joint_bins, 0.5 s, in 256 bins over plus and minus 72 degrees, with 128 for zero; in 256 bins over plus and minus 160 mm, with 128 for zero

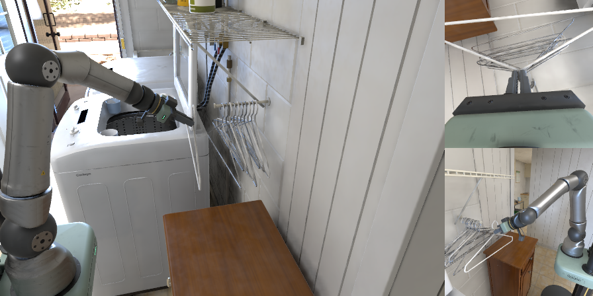R joints -43 13 13 110 -76 45 -67, 481 369 1163, 82 4 -56, 4 99 13, 5. Torso joints 539. Camera 345 -668 1643, 21 85 -49, 97 -23 0

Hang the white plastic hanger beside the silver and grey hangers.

128 134 128 121 122 129 115 1 128
